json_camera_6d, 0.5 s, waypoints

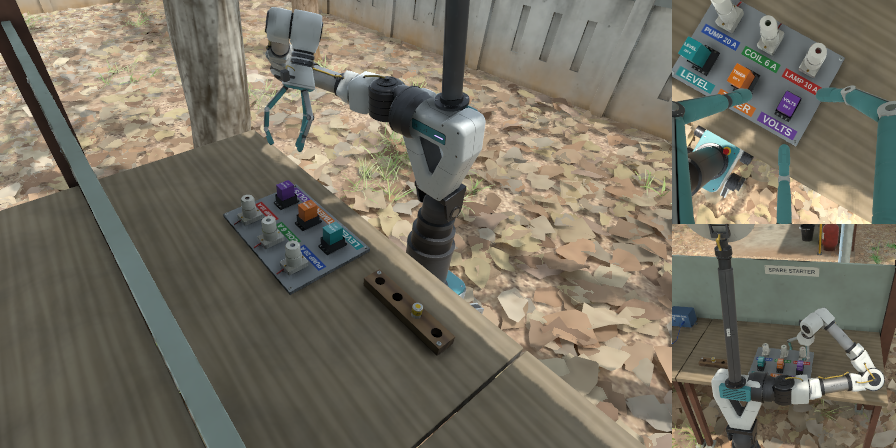R -125 -218 1132, -18 94 29, -61 -34 71, 84, tips 0 -49 199, 42 24 199, -42 24 199. Base. Camera 775, 1 -76 -65
{"arm": {"position": [-0.125, -0.218, 1.132], "rotation": [-0.770, 0.049, -0.636, -0.611, -0.340, 0.715], "gripper": 0.084, "thumb": [0.000, -0.049, 0.199], "index": [0.042, 0.024, 0.199], "middle": [-0.042, 0.024, 0.199]}, "base": [0.000, 0.000, 0.000]}

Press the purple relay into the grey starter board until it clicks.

{"done": true}
